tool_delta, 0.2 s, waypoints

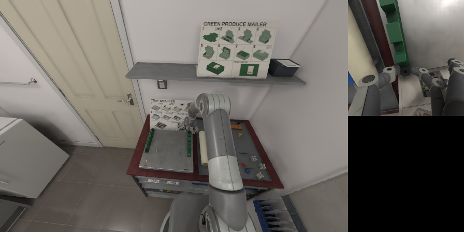R 139 825 655, -2 100 -2, -94 -1 34, 24, tips 0 -26 175, 30 109 169, 0 21 177, -30 111 168. Base. Camera 891, 0 69 72, 100 0 0

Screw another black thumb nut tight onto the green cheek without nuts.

R499499500500500463502t500499500i500503498m500500500r500502498 B500500500
